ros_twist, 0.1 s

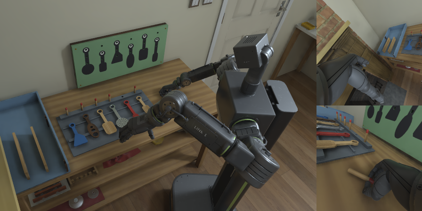R 339 -470 -2, 19 34 -92, 88 -47 1, 3, tips 15 28 90, 15 51 91, 5 37 62, -8 34 56, -18 33 50. L 505 290 547, 0 0 -100, -100 0 0, 81, tips 13 10 103, 18 -89 104, 3 -90 105, -11 -90 102, -24 -88 86. Base. Camera 511 854 1276, -7 -70 -71, -99 0 10

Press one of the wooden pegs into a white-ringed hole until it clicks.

right_twist: {linear: {x: 0.000, y: 0.000, z: 0.000}, angular: {x: 0.00, y: 0.00, z: 0.00}}
right_gripper: {position: 0.000}
right_thumb: {thumb_x: 0.000, thumb_y: 0.000, thumb_z: 0.000}
right_index: {index_x: 0.000, index_y: 0.000, index_z: 0.000}
right_middle: {middle_x: 0.000, middle_y: 0.000, middle_z: -0.010}
right_ring: {ring_x: 0.000, ring_y: 0.000, ring_z: -0.011}
right_little: {little_x: 0.010, little_y: 0.000, little_z: 0.000}
left_twist: {linear: {x: 0.000, y: 0.000, z: 0.000}, angular: {x: 0.00, y: 0.00, z: 0.00}}
left_gripper: {position: 0.081}
left_thumb: {thumb_x: 0.000, thumb_y: 0.000, thumb_z: 0.000}
left_index: {index_x: 0.000, index_y: 0.000, index_z: 0.000}
left_middle: {middle_x: 0.000, middle_y: 0.000, middle_z: 0.000}
left_ring: {ring_x: 0.000, ring_y: 0.000, ring_z: 0.000}
left_little: {little_x: 0.000, little_y: 0.000, little_z: 0.000}
cmd_vel: {linear: {x: 0.000, y: 0.000}, angular: {z: 0.00}}
